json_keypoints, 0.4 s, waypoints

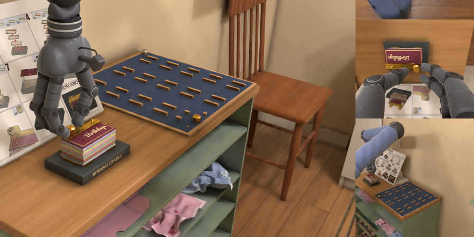R 716 171 894, 0 0 -100, 26 97 0, 26, tips 0 -25 176, 15 24 178, -15 23 178. Camera 264 880 1346, 27 -84 -46, -94 -34 7
{"arm": {"points": [716.2, 170.8, 1013.8, 710.4, 148.8, 893.7, 722.4, 193.3, 893.8], "thumb": [0.0, -25.1, 176.2], "index": [15.2, 23.7, 178.2], "middle": [-15.2, 23.3, 177.9]}}

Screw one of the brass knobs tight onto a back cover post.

{"arm": {"points": [716.0, 177.2, 1014.4, 727.6, 157.6, 894.4, 703.7, 197.0, 894.5], "thumb": [0.0, -25.8, 176.1], "index": [15.2, 23.4, 178.4], "middle": [-15.2, 23.6, 178.0]}}
